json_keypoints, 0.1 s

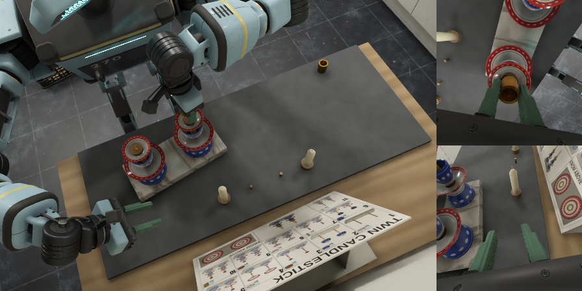R 613 -61 131, -13 75 -65, 98 17 0, 39. L 435 109 209, 0 0 -100, -97 -25 0, 28. Base. Camera 886 70 916, -43 9 -90, 37 92 -8
{"right": {"points": [628.4, -151.7, 208.2, 583.8, -66.5, 130.7, 641.6, -56.3, 130.9]}, "left": {"points": [434.8, 109.1, 328.9, 412.0, 102.9, 208.8, 458.2, 114.7, 208.9]}, "base": [0.0, 0.0, 0.000]}

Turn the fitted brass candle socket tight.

{"right": {"points": [628.4, -151.8, 208.3, 583.8, -66.5, 130.8, 641.6, -56.3, 131.0]}, "left": {"points": [434.9, 109.1, 328.8, 424.9, 106.8, 208.8, 445.3, 110.9, 208.9]}, "base": [0.0, 0.1, 0.000]}
